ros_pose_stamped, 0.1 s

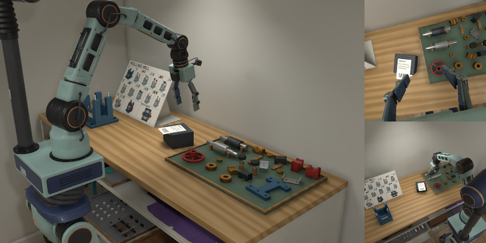R 589 36 239, 20 3 -98, 6 -100 -2, 98. Base. Camera -527 -1302 830, 59 72 -36, 77 -63 -1
pose: {position: {x: 0.5891, y: 0.0355, z: 0.2389}, orientation: {x: -0.994, y: -0.030, z: -0.102, w: 0.011}}
gripper: {position: 0.0979}
base: {forward: 0.0000, left: 0.0000, turn_left: 0.000}

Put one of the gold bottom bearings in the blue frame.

pose: {position: {x: 0.6285, y: -0.0049, z: 0.2152}, orientation: {x: -0.990, y: -0.039, z: -0.138, w: 0.013}}
gripper: {position: 0.0890}
base: {forward: -0.0002, left: 0.0000, turn_left: 0.000}
